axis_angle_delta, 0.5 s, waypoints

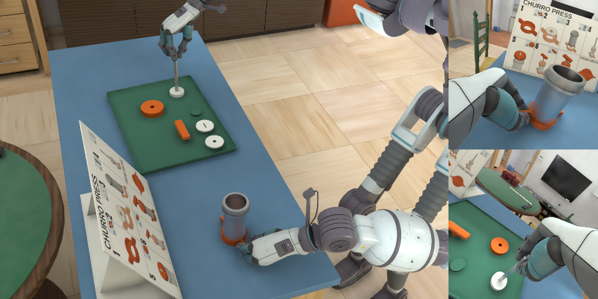R 451 -708 170, 9 -3 -100, 98 -17 9, 1, tips 21 45 153, 34 67 155, 9 67 154. L 673 -35 19, 3 -72 -70, -100 -5 0, 0, tips 22 -47 153, 24 -70 154, 8 -56 78. Base. Camera 1216 551 1065, -46 -58 -67, -80 60 3

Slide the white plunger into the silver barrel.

right position: 1.6 4.6 3.1; gripper: 0.0; thumb: 0.1 0.8 -0.3; index: -0.1 -0.6 -0.2; middle: 0.0 -0.2 -0.2
left position: 0.0 0.0 0.1; rotation: -0.03 -0.09 -1.00 0.5; thumb: 0.1 -0.9 -0.3; index: 0.2 1.0 -0.3; middle: 0.0 0.0 0.0
base: 0.0 0.0 0.0
